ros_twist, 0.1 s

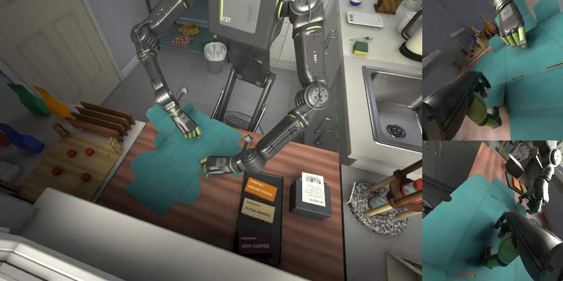R 440 -26 -1, 1 1 -100, 10 99 1, 30, tips 16 16 107, 16 78 107, 6 44 74, -10 40 66, -22 39 60. L 555 162 17, 8 -20 -98, -33 92 -21, 30, tips 15 -15 107, 16 -77 107, 6 -44 74, -10 -40 66, -21 -39 60. Base. Camera 851 351 770, -47 -30 -83, -53 85 -1

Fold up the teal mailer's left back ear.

right_twist: {linear: {x: 0.000, y: 0.000, z: 0.000}, angular: {x: 0.00, y: 0.00, z: 0.00}}
right_gripper: {position: 0.032}
right_thumb: {thumb_x: 0.000, thumb_y: 0.000, thumb_z: 0.000}
right_index: {index_x: 0.000, index_y: 0.000, index_z: 0.000}
right_middle: {middle_x: 0.000, middle_y: 0.000, middle_z: 0.000}
right_ring: {ring_x: 0.000, ring_y: 0.000, ring_z: 0.000}
right_little: {little_x: 0.000, little_y: 0.000, little_z: 0.000}
left_twist: {linear: {x: 0.005, y: -0.020, z: 0.055}, angular: {x: -0.10, y: -0.03, z: 0.00}}
left_gripper: {position: 0.028}
left_thumb: {thumb_x: 0.000, thumb_y: 0.000, thumb_z: 0.000}
left_index: {index_x: 0.000, index_y: 0.000, index_z: 0.000}
left_middle: {middle_x: 0.000, middle_y: 0.000, middle_z: 0.000}
left_ring: {ring_x: 0.000, ring_y: 0.000, ring_z: 0.000}
left_little: {little_x: 0.000, little_y: 0.000, little_z: 0.000}
cmd_vel: {linear: {x: 0.000, y: 0.000}, angular: {z: 0.00}}
